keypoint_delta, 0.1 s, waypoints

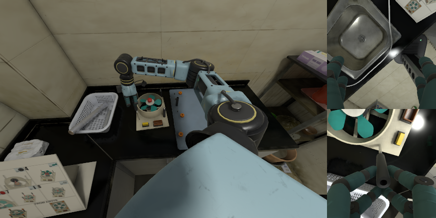R -178 459 406, -9 99 -9, 45 -4 -89, 10, tips 18 -12 130, 19 14 131, -19 5 130, -19 -5 130. L -395 269 -247, 0 100 0, 67 0 74, 112, tips 19 66 131, 19 -66 131, -19 -66 131, -19 66 131. Base. Head -48 51. Camera 638, 0 78 62, 100 0 0

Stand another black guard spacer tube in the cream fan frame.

R498507501507499489498500506t500522489i500464477m500469477r500531477 L499500500 B500500500 E502500
